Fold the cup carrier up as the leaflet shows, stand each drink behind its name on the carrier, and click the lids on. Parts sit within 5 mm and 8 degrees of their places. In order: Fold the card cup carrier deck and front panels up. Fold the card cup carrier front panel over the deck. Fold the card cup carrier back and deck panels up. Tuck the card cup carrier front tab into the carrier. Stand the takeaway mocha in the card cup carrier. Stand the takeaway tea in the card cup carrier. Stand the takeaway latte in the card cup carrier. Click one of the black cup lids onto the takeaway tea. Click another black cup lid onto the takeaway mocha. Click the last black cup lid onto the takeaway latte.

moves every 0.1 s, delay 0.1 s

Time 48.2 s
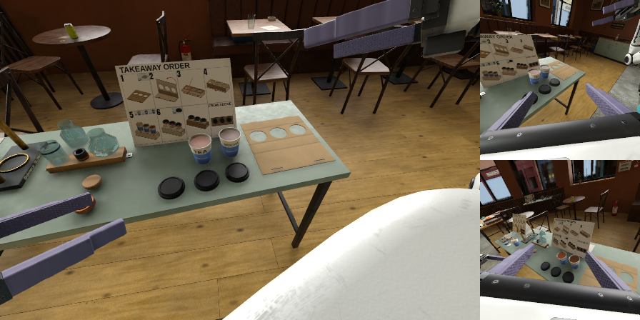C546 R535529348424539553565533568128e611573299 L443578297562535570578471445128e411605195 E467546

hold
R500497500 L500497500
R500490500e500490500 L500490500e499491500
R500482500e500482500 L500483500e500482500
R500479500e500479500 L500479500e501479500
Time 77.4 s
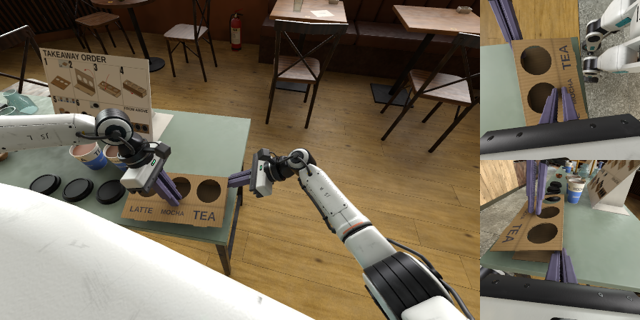C552 R485643339418556511514500599003e561591260 L454636320526596490485494401008e376546291 E523552

L500512499
L499508498500500500500
hold
L499503496
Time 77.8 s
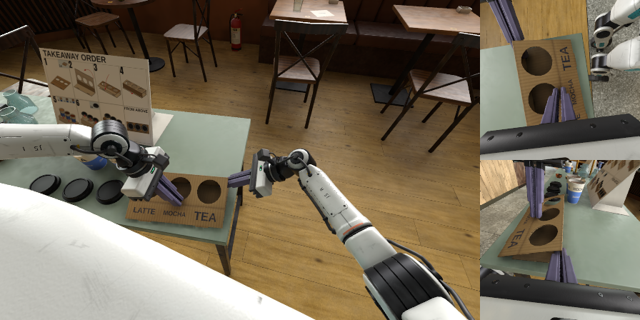C552 R485643339418556512514499599003e561591260 L455639321527596498484502401006e375545290 E523552

hold
R500500500500500500500 L500500500500500500500
hold
L500501501
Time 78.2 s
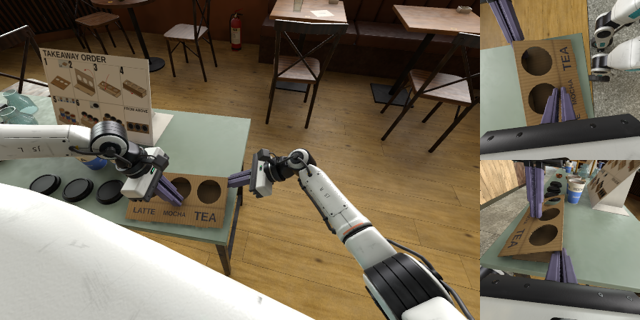C552 R485643339418556511513499599003e561591260 L455639320528596498484503401006e375545290 E523552

hold
hold
R499503502499502499500 L499508499501500500500
R499505503499503499500 L498513499502500500500
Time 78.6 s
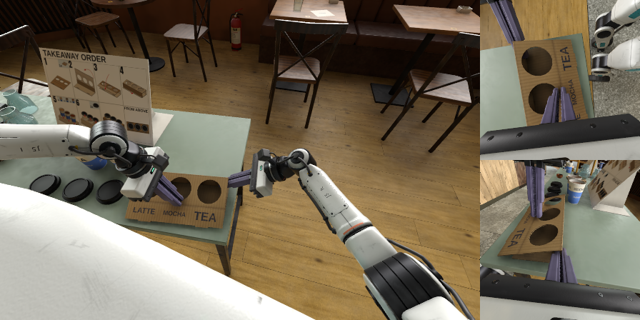C552 R485643338418556511513499599002e561591260 L455639320528596498484503401006e375545290 E523552

R499506503 L498513497501500500500
L498512497
hold
hold
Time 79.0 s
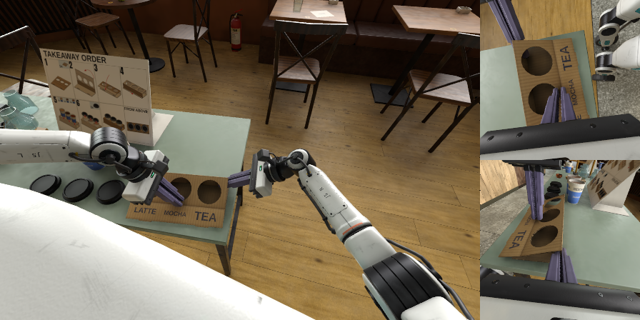C552 R484643339418556512513499599003e560591261 L455641322529596503484508402006e374545290 E523552

hold
L498507496
L498504496
L498504496499500500500
L498504497501500500500
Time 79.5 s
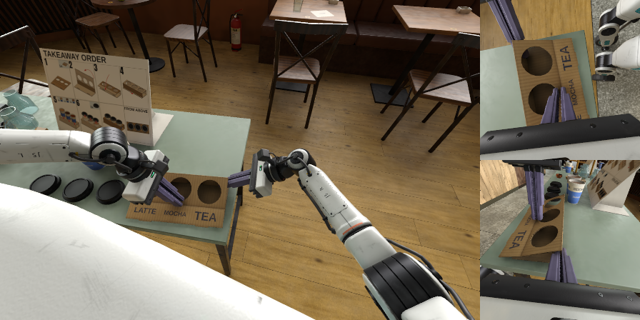C552 R484643339418556511513499599003e560591261 L455641321528596502484507402006e374545290 E523552

L498505498502500500500
L498505499503499500500
L498505499503499500500
L498506500502500500500
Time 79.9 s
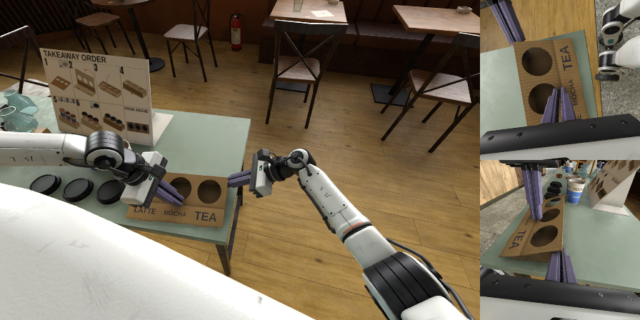C552 R484643339418556511513500599003e560591261 L455640321529595508484513402006e373543289 E523552

L498508500
L498509500
L498509500499500501500
hold
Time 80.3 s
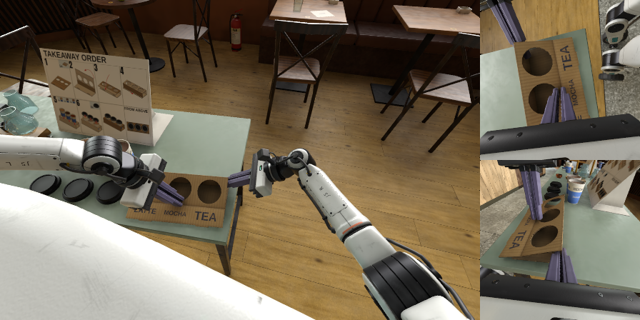C552 R484643339418556511513500599003e560591261 L455641322530595511484516403006e373542288 E523552

hold
L498505498497500501500
L498503498494499501500
L497504497492499502500
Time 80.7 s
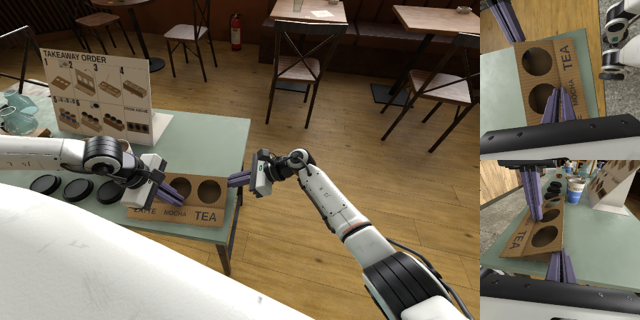C552 R484643339418556511513500599003e560591261 L455641322530595510484516403006e373543288 E523552

L497505496491500502500
L497506495491500502500
L497507495491500502500
L497507494492500502500
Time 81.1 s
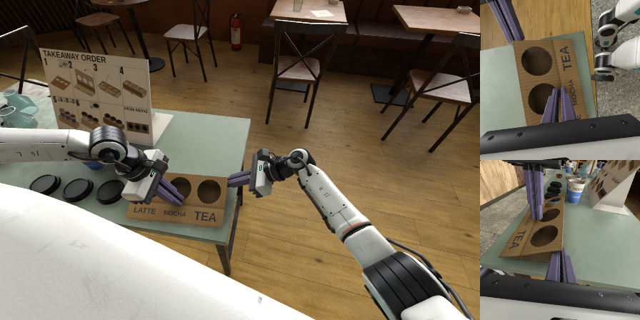C552 R484643339418556511513500599003e560591261 L455640321528596501484505401007e374545290 E523552

L497507493493500501500
L497507493493500501500
L497507492493500502500
L497509493494500502500
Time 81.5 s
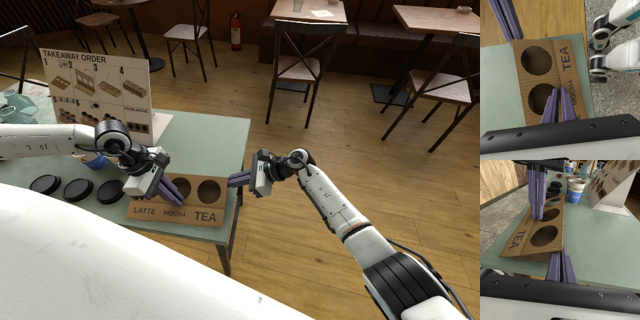C552 R484643339418556511513499599003e560591261 L455640321528596494484498401008e375547291 E523552

L497511493
hold
R500506502498503499500 L497510492
hold
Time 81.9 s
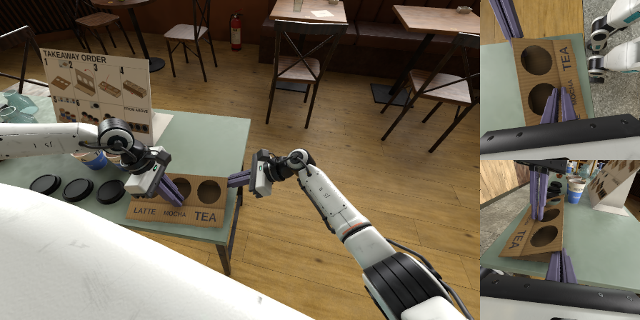C552 R484643339418556512513499599003e560591261 L455641321528596491484496401008e376548292 E523552

hold
L497499492496501502504
L497489492495501502540
L497486493492500502540
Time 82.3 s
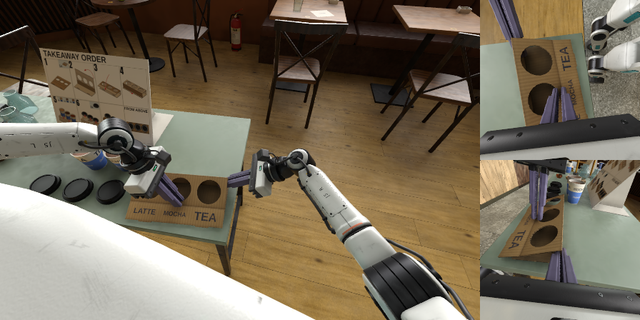C552 R484643339418556511513499599003e560591260 L454640321527596491484495401008e376548292 E523552

L499485497488500502532
L500488498484500503500
R501506501 L499491497482500503500
L499492496481501503500
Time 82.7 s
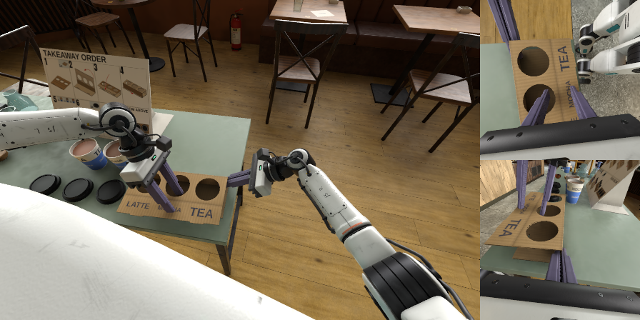C552 R484643339418556512515501599002e560591260 L454634318524594475485478404052e378550294 E523552

L499491497482501503500
L500491497482500504500
L500492497482500504500
L499492497482500503500
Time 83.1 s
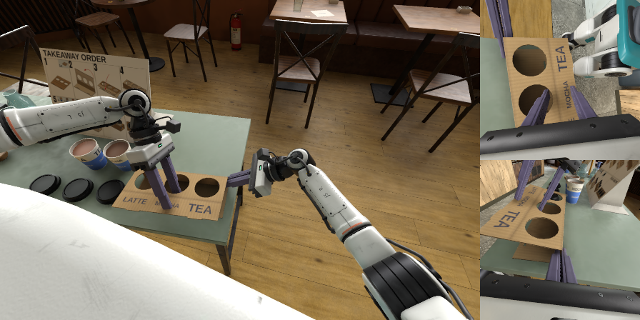C552 R484643339418556512515501599002e560591260 L454629316519584449486451414052e386558301 E523552

L499491498483500503500
L499492498486501502500
L500494498489501502500
hold
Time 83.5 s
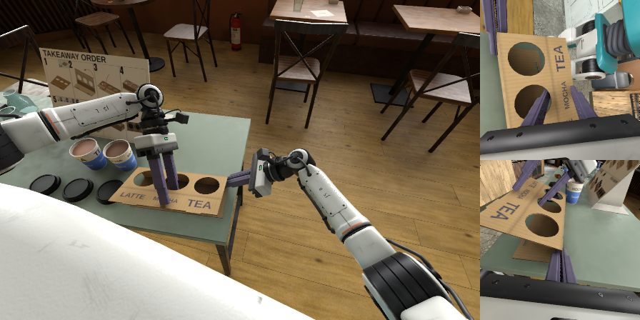C552 R484643339418556512515501599002e560591260 L453625316516570430488431429052e394564307 E523552

hold
L500500499500500500500
hold
hold
L501505497498498499500
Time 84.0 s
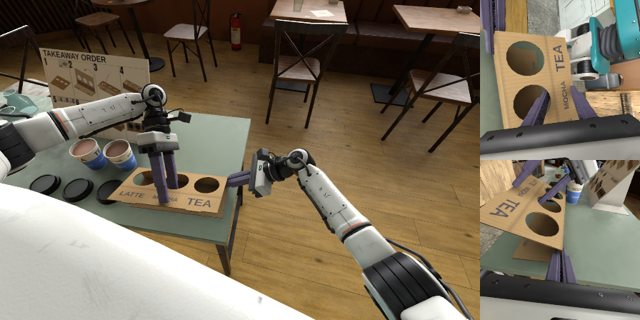C552 R484643339418556512514501599002e560591260 L453624315515566426489427433052e396565308 E523552

L502510494496496499500
L501513492494497500500
L500514492494499501486
L499513494
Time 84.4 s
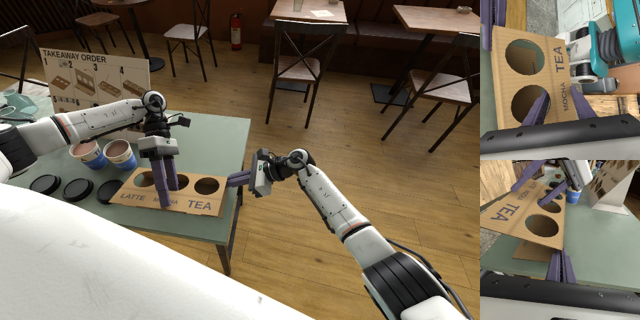C552 R484643339418556512514501599002e560591260 L454628313518561423491423437052e397567308 E523552

L499512496499500500481
L499509499
L500504500501500500492
L500503501
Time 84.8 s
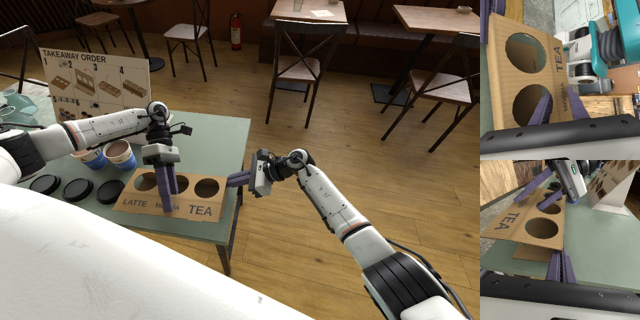C552 R484643339418556511514500599002e560591260 L453632311518558421492421440035e399570308 E523552

L500502502501500500492
L500502502
L500502502501501500492
L500502502
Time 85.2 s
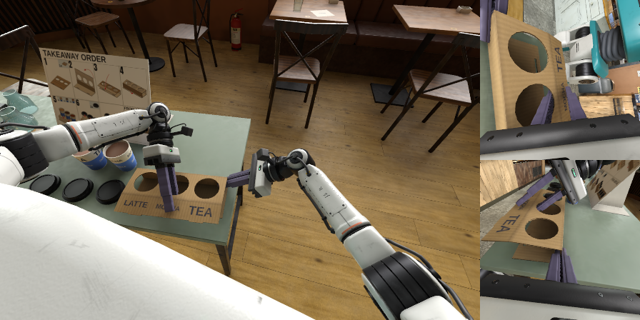C552 R484643339418556511514500599002e560591260 L454633312518558421492420440029e399570308 E523552

L500501502502500499490
L501501502
L501501502501500499490
L501501502
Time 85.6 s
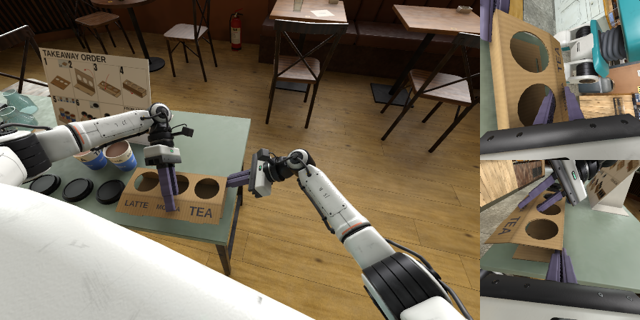C552 R484643339418555512514500599002e560591260 L454634312517558421492420440024e400571308 E523552

L500501502502500500490
L501501502
L501501502502500499491
L501501502
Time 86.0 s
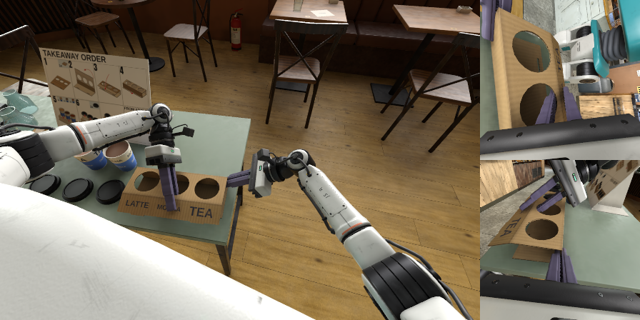C552 R484643339417555512514500599002e560591260 L454635313517558420492420440018e401571309 E523552

hold
L501500502
L501500502502500500492
hold
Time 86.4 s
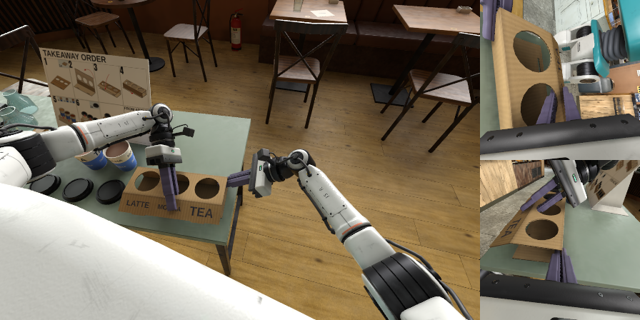C552 R484643339417555512514500599002e560591260 L454635313517558420492420440015e402571309 E523552

hold
hold
L500500500502500499493
hold
L500500501504500499494
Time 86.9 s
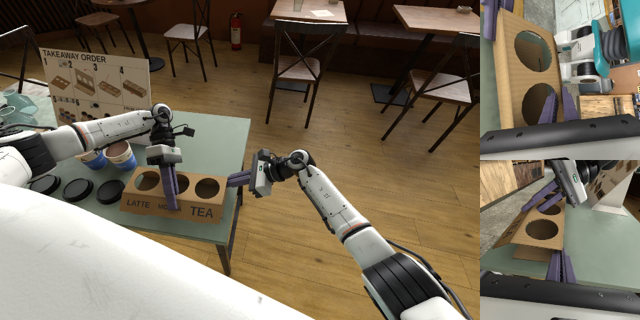C552 R484643339417555512514500599002e560591260 L454635313517558421492420440012e402571309 E523552

L500500503509500498494
L500500505514500498495
L501499506517500498495
L501498506519500497494
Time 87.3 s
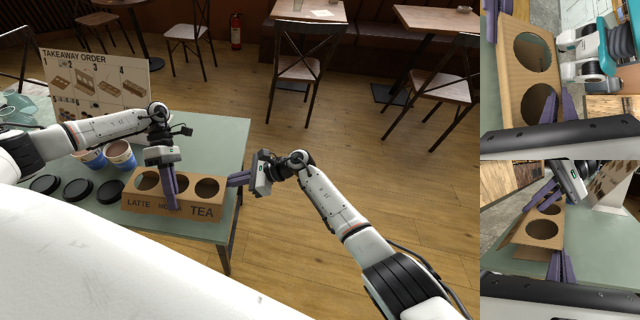C552 R484643339417555512514500599002e560591260 L454636314518566427491427432011e397569307 E523552

L501498506520500496500
L501498506520500497500
L501498506519500497500
L501498506519500497500
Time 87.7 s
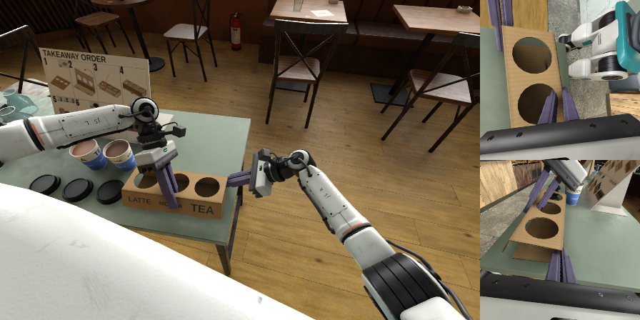C552 R484643339417554512515500599002e560591260 L454636316521582447489448415013e388562302 E523552

L501498506519500497500
L501498505519500497500
L500499505519500497500
L501498504517500498500
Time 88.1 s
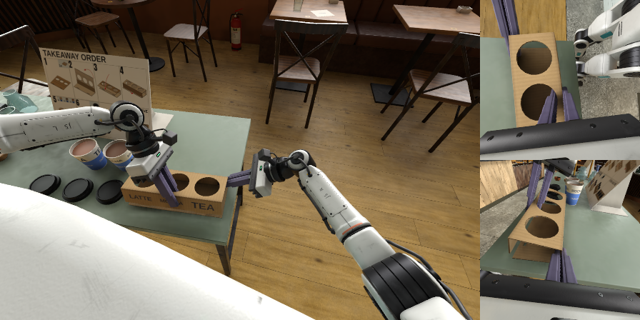C552 R484643339417554512515501599002e560591260 L454635318524593471487474404014e380553295 E523552

L500498503514501498500
L500498502509501499500
hold
L500499500502500500500
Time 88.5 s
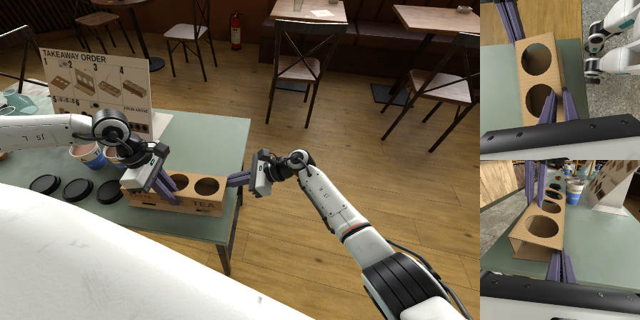C552 R484643339417555512514500599002e560591260 L455635320527596490487493401013e375546291 E523552

hold
hold
hold
L500503500502501499500
